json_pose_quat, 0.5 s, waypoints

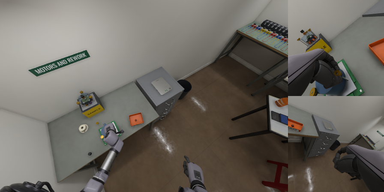R 231 -251 246, 0 0 -100, 100 0 0, 0, tips 32 78 94, 26 110 121, 5 41 64, -11 37 59, -27 36 54. L 320 327 106, -1 0 -100, -64 -77 1, 16, tips 16 -31 125, 22 -63 125, 5 -62 125, -12 -43 56, -28 -40 51. Base. Camera 223 21 1018, 47 15 -87, 31 -95 0
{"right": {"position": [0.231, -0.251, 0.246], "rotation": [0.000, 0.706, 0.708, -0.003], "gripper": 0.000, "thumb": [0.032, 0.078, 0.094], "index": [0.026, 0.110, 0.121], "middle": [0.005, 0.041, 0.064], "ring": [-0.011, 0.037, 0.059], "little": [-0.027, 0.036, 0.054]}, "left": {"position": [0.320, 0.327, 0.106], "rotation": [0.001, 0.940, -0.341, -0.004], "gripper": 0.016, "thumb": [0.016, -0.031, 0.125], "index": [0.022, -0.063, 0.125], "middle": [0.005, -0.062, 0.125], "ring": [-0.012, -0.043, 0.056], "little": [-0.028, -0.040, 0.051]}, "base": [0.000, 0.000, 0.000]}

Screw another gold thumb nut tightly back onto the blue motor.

{"right": {"rotation": [0.001, 0.706, 0.708, -0.003], "index": [0.027, 0.110, 0.121], "middle": [0.005, 0.040, 0.064], "ring": [-0.011, 0.038, 0.058]}, "left": {"position": [0.320, 0.328, 0.106], "rotation": [0.001, 0.675, -0.738, -0.003], "gripper": 0.001, "thumb": [0.017, -0.049, 0.119], "index": [0.021, -0.056, 0.123], "middle": [0.005, -0.054, 0.122], "little": [-0.027, -0.040, 0.051]}}
